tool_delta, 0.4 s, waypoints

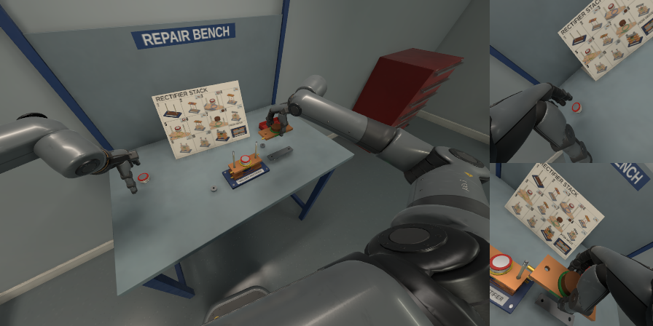R 131 406 576, 0 100 0, -52 0 85, 50, tips 17 12 124, 26 78 125, 6 78 125, -13 42 57. L -364 417 332, 0 100 1, 42 1 -91, 96, tips 17 13 122, 29 -106 123, 6 -107 125, -18 -107 121. Base. Head -19 47. Camera 593, 0 73 68, 100 0 0

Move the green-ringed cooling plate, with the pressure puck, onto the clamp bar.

R446499530499500500486t503533493i499483497m500484496r500499500 L499501500500500500500 B500500500
